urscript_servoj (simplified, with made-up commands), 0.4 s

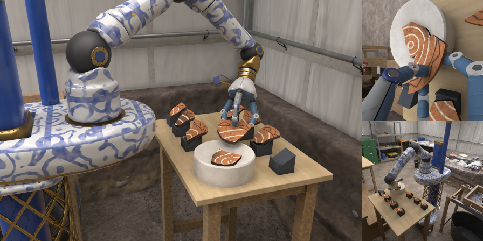R joints -27 57 -22 85 -9 75 -37, 469 -18 116, -45 -52 -73, 46 56 -68, 32, tips 0 2 141, 29 18 148, -30 19 148. Torso joints 575. Base. Camera 23 -925 529, 27 89 -37, 96 -29 -1
servoj([-0.4656, 0.9874, -0.3850, 1.4879, -0.1516, 1.3045, -0.6459])
rq_move(197)
set_thumb([0.000, 0.002, 0.141])
set_index([0.029, 0.018, 0.148])
set_middle([-0.030, 0.019, 0.148])
set_torso([0.575])
set_base([0.000, 0.000, 0.0000])

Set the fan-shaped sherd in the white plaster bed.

servoj([-0.4668, 0.9972, -0.3809, 1.4915, -0.1491, 1.2927, -0.6400])
rq_move(198)
set_thumb([0.000, 0.005, 0.138])
set_index([0.029, 0.015, 0.147])
set_middle([-0.030, 0.016, 0.147])
set_base([0.000, 0.000, 0.0004])
